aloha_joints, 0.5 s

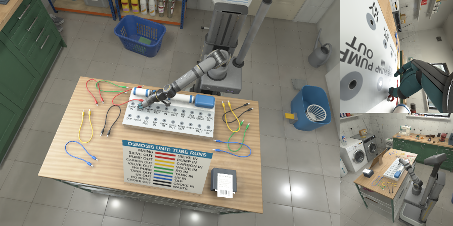R joints 15 41 -35 80 -42 19 33, 470 -465 56, -25 -57 -78, 75 -62 21, 16, tips 7 22 103, 14 64 105, 5 36 62. Torso joints 466. Base. Camera 1070 -220 1191, -45 -5 -89, -15 99 2
[0.263, 0.723, -0.612, 1.396, -0.734, 0.326, 0.581, 0.20, 0.007, 0.022, 0.103, 0.014, 0.064, 0.105, 0.005, 0.036, 0.062, 0.466, 0.000, 0.000, 0.000]

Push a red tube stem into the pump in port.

[0.427, 0.716, -0.388, 1.226, -0.624, 0.543, 0.291, 0.30, 0.019, 0.012, 0.104, 0.013, 0.060, 0.105, 0.005, 0.037, 0.062, 0.466, 0.000, 0.000, 0.000]
